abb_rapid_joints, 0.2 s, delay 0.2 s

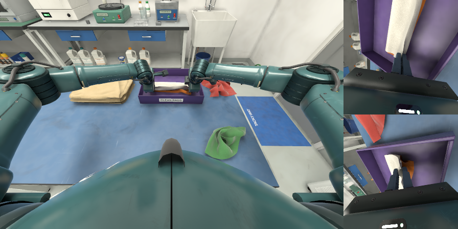R joints 84 25 -98 80 -125 59 -24, 638 -106 56, 57 3 -82, -82 -2 -57, 12. L joints 84 25 -99 80 -124 59 -23, 637 106 55, 57 -4 -82, -82 -1 -57, 3. Torso joints 348. Base. Head 0 52. Camera 105 0 469, 62 0 -78, 0 -100 0
T_ROB_R: MoveAbsJ [83.9,25.2,-98.4,79.8,-125.0,59.4,-24.4], vmax, fine, tool0;
T_ROB_R: g_MoveTo 11.6;
T_ROB_L: MoveAbsJ [84.4,25.5,-99.2,80.2,-124.4,58.7,-22.7], vmax, fine, tool0;
T_ROB_L: g_MoveTo 2.6;
Set_torso [347.6];
Set_base [0.0,0.0,0.0];
Set_head [-0.1,51.5];

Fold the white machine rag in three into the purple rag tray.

T_ROB_R: MoveAbsJ [83.9,25.2,-98.3,79.6,-124.4,59.6,-24.8], vmax, fine, tool0;
T_ROB_R: g_MoveTo 8.3;
T_ROB_L: g_MoveTo 12.6;
Set_base [-0.1,0.1,0.0];
Set_head [-0.2,51.5];
